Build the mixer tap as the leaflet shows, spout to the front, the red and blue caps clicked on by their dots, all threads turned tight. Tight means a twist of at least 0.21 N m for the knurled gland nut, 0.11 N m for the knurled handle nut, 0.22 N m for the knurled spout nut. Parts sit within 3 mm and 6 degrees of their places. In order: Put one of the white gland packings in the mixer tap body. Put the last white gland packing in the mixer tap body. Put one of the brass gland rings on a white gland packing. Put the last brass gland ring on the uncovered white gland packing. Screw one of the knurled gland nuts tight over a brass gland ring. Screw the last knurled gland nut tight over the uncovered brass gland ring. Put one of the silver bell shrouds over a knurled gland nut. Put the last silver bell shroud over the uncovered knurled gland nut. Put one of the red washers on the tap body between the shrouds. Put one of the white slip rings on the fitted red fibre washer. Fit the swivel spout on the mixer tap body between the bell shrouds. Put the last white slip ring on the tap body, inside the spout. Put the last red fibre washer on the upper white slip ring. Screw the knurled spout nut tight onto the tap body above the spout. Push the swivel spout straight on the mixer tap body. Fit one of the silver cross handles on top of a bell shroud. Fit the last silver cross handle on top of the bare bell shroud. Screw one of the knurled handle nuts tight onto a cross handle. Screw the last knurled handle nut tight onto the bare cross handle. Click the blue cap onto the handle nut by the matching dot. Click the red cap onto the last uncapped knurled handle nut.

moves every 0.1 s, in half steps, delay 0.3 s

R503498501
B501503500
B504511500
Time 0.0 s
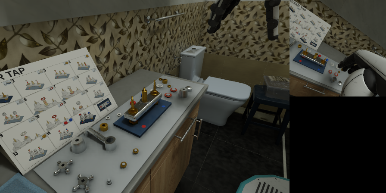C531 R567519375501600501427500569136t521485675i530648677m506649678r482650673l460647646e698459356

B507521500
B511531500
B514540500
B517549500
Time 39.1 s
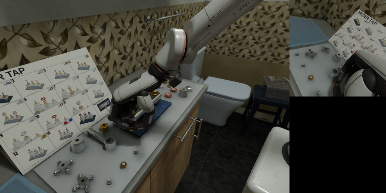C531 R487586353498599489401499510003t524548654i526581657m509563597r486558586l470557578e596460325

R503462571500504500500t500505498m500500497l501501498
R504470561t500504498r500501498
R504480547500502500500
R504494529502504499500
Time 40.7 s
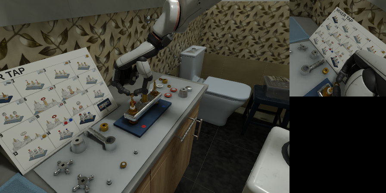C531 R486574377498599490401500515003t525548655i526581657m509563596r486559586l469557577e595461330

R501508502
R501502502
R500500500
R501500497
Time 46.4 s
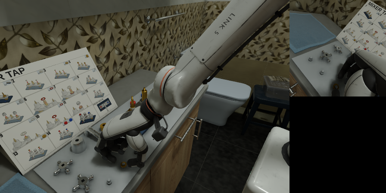C531 R481605329498600490403500524018t524539655i524594656m509561605r486557594l470556585e584463322

R507508501i500495500
R505504502t500502500i501495500
R503502501i501495500
Rt500502500i501495500
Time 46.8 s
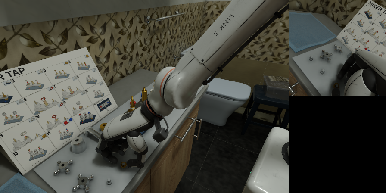C531 R482606329498599490403500524011t524543655i525590657m509561605r486557594l470556585e583464322

Rt500503500i500495500
Rt500504500i500495500
Rt500504500i500495500
Rt500504500i501494500
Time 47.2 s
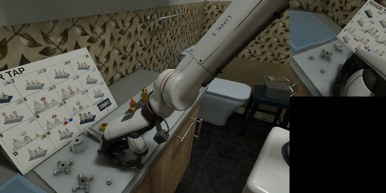C531 R482607329498599490403500524007t524545655i526585657m509561605r486557594l470556585e583464322

Rt500500499i500499499
R503500501t501502498i501497498m500500499r500500498l501500498
Rt501504497i501496497m500500495r500500496l501500496
Rr500500496
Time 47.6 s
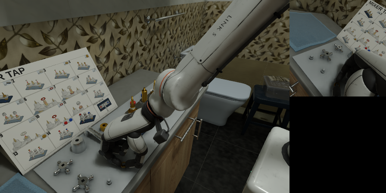C531 R482606329498599490403500524002t524548656i526581658m509561605r486557594l470556585e583464322

Rt500505498m500500495r500500496l501501496
R503492501m500500496r500500496l501501496
R503486501m500500496r500501496
R504482498498500501500m500500496r500501496l500501497
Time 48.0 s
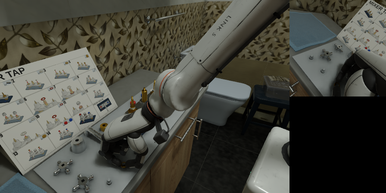C531 R482607329498599490403500524002t525548655i526581657m509561600r486557589l470556581e583464322

R504480498m500500496r500501497l500501497
R503480501
R505484504m500501497r499502498l500501498
R505486506
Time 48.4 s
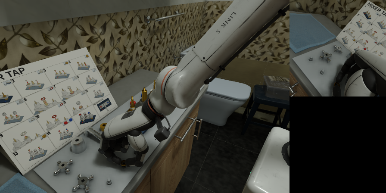C531 R482603329497599490403499524002t524548655i526581657m509562594r486558584l470558576e586463322

R507488510e510496502
R507488510
R512482510
R509468513
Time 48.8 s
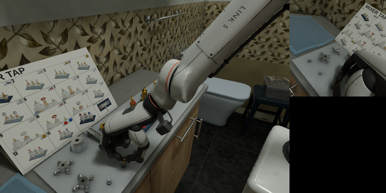C531 R482601330497599490403499524003t524548655i526581657m509563591r485559582l469559574e586461322

R514478518
R518474527501500497500
R527466540
R534458552
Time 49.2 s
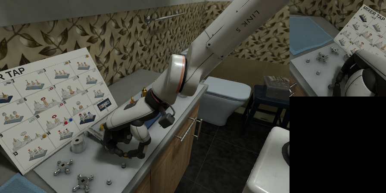C531 R484598332496599490403498524003t524548655i526581657m509563591r485559582l469559574e591461322

R542454568
R544454576
R543458579
R539462581
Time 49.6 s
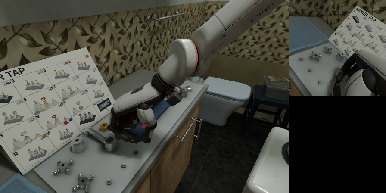C531 R490589343497599490403499524003t524548655i526581657m509563591r485559582l469559574e601459321

R539466584
R539470588
R535474590
R533476591
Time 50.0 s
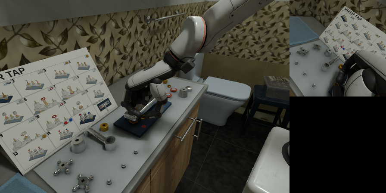C531 R499580360496599490403499524003t524548655i526581657m509563591r485559582l469559574e608459320

R529480591
R527482592502504499500
R524484594502512499500
R520488591502518499500
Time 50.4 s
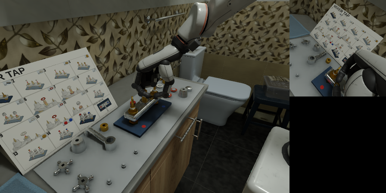C531 R505575379497599489403499524003t524548655i526581657m509563591r485559582l469559574e606459323

R513492586502518499500
R507496575502520499500
R503500559502520499500
R500502543502518499500
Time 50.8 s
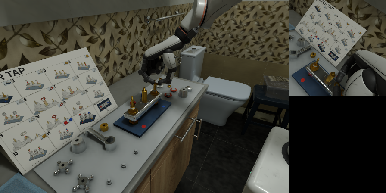C531 R509572397496599489406499533003t524548655i526581657m509563591r485559582l469559574e604459327

R499504525503514501500
R500504513503510501500
hold
hold
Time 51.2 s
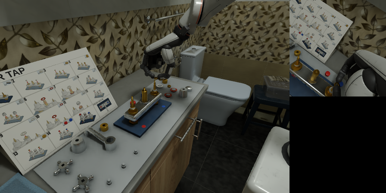C531 R509573410495599490412500547003t524548655i526581657m509563591r485559582l469559574e601461333

hold
R496502497
R492506497501500502500
R495510498t501505498m500501500r500501499
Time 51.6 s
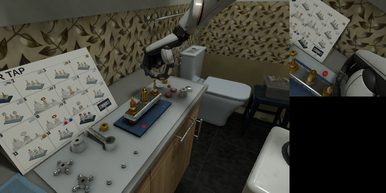C531 R509573410494599491412500548003t524548655i526581657m509563591r485559582l469559574e600461333

R500512500
R503514501
R502514499
R502508499
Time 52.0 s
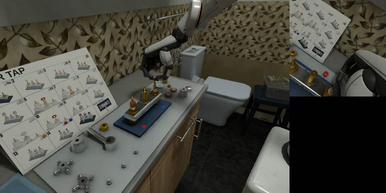C531 R508575410494599491412499548003t524548655i526581657m509563591r486560582l469559574e600461334

R500504500501500502500
hold
R501500497
R504500495
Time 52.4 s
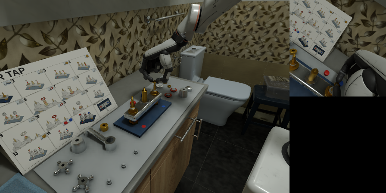C531 R508578410493599491412498548003t525548655i526581657m509563591r486560581l469559574e599461335

R505500497
R504502500
R503504501
R501510502
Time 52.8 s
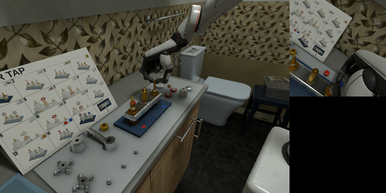C531 R508578410493599491412498548003t525548655i526581657m509563591r486560581l469559574e599461335

R500516500t501504498i500496498
R501520497m500500501l501500501
R501520497
R501520497
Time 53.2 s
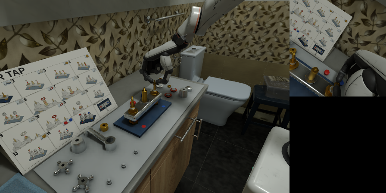C531 R508580410493599491412498548003t525548655i526581657m509564591r486560581l469559574e598462336

R501520497
R499514498m500500499
R499508498
R501504497
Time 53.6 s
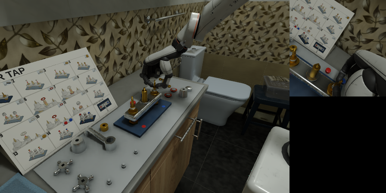C531 R508585410493599491412498548003t525548655i526581657m509563592r486560582l469559574e596462338

hold
hold
R502498499t501503499l500500499
R502496499t500501500i500499500l500500499
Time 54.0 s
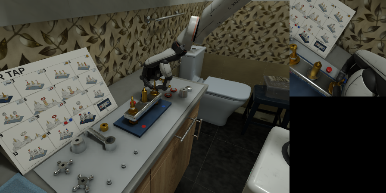C531 R508586410493599491412498548003t525548655i526581657m509563591r486560581l469559574e596463339

Rt500499500i500501500l500500501
Rt500498500i500502500l500500501
Rt500497500i500503500
R500496500t500494500i499508500m500499505r500499502l500500502
R502486499t499490501i498512500m500499508r500500505l502496505
R502476499500498500500i498511499m500500509r500499506l502497505
R502470499505488497500t499496500m500500508r500499505l500499503
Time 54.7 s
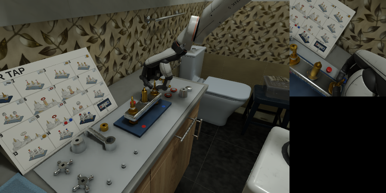C531 R508586410493599491412498548007t525545655i526584657m509563591r486560582l469559575e596462338

R501472497509478495500t500500499i500502500m500499506l500500502
R500472496511474495500r500500503l500500502
R501472497509474495500m500500502r500500503l501499504
R501470497506478495500r500500503l501500503
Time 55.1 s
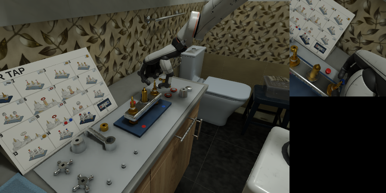C531 R508581410495600494410498543021t523537655i524596656m509562603r486559588l469556580e598462336

R502474499504484495500l501500502
R502482499r500499502
hold
R502498499500500500500
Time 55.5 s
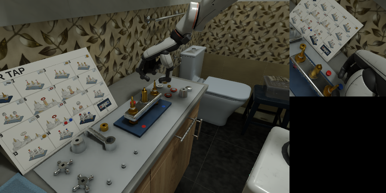C531 R508576410499600499404499527020t524537655i524596657m509562605r486559592l470555584e598461336

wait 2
Rt500496505i499506507m499500506
Rt500483517i501522519m498502529
Rt501463521i504539520m498531558
Rt501458515i506540511m500577562
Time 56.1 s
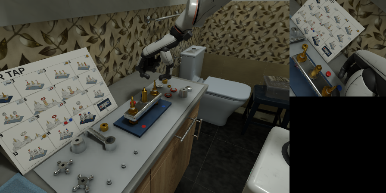C531 R508574410500600500403500524021t524537655i524596657m509562606r486558593l470555584e599461335

Rt498467503i504526501m502573538
Ri506509499m502552510
Rt497493498i505503499m501521500
hold
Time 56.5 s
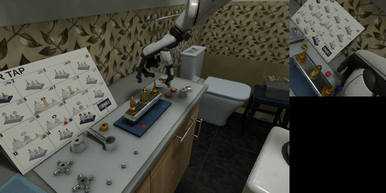C531 R508574410500600500403500524112t524495678i528643679m507614676r486558593l470555584e598461335

hold
Rm500501500
Rt500506502i500497501m500499500
R496496488t500512502i500490501m500494500
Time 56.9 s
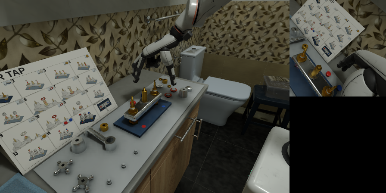C531 R508574410500600500403500524136t521484675i534648677m509649678r486558593l470555584e598461335

R488490472t500516501i500485501m500488500
R481492449i500488500m500488500
R476498431t500509500i500489500m500488500
R471504423t500510500i500489500m500488500
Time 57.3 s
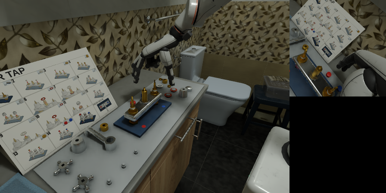C531 R507573407500600500403500524122t521496677i533637678m509642678r486558593l470555584e599461334

R467508418t500513500i500489500m500488500
R460512417t500511500i500489500m500488500
R452514424t500510500i500489500m500488500
R443518433t500509500i500489500m500488500
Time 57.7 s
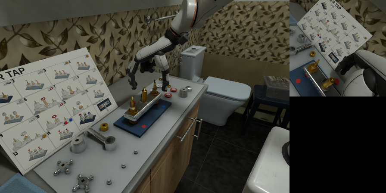C531 R500574391500600501403500524093t521510677i533622678m509626678r486558593l470555584e601460328

R436518441t500509500i500488500m500488500
R427520450t500509500i500490500m500488500
R423522459t500509500i500494500m500495500
R418526472t500503500i500497500m500495500
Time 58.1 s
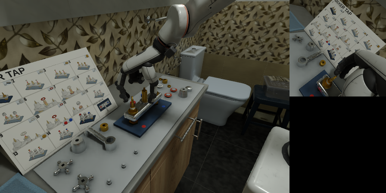C531 R488578376501600501403500524066t521522677i533608678m509610678r486558593l470555584e597460327

R418528484t500503500
R421536496t500502499i500498499
R430542504t500502500i500501500
R451544510t500501500i500501500
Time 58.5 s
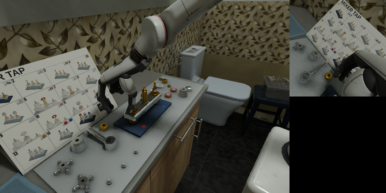C531 R470585369501600501403501524052t521529677i533602678m509602678r486558593l470555584e583464331

R470540511
R487530509
R497516506
R502506504
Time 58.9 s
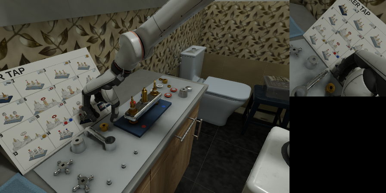C531 R459593370501600500403501524049t521531677i533602678m509602678r486558593l470555584e572470334

hold
hold
hold
hold
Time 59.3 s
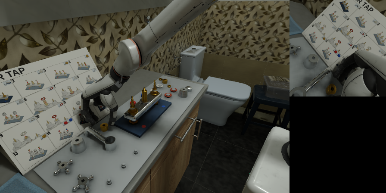C531 R457597371500600500403500524049t521531677i533602678m509602678r486558593l470555584e569472336

R503498501
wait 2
R506504499t500504500i500496500m500496500
R508512498t500505500i500495500m500495500
R506518499t500505500i500495500m500495500
R504518500t500505500i500495500m500495500
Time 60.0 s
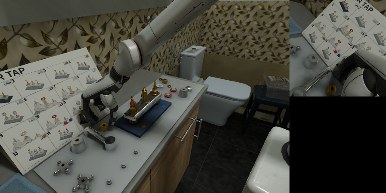C531 R457597371500600501403500524049t521531677i533602678m509602678r486558593l470555584e569472336

R503514501t500504500i500495500m500495500
R502506499t500504500i500495500m500495500
Rt500505500i500495500m500495500
Rt500505500i500495500m500495500
